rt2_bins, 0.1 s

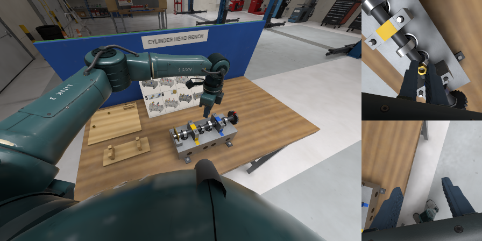R 376 -418 389, 28 -15 -95, -51 -86 -1, 58. L 496 -33 188, -1 -1 -100, 95 -30 -1, 12. Base. Head 10 49. Camera 106 14 567, 65 12 -75, 18 -98 0

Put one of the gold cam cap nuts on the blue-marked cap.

0 128 128 128 128 128 128 119 126 112 127 128 128 128 255 128 128 128 128 128
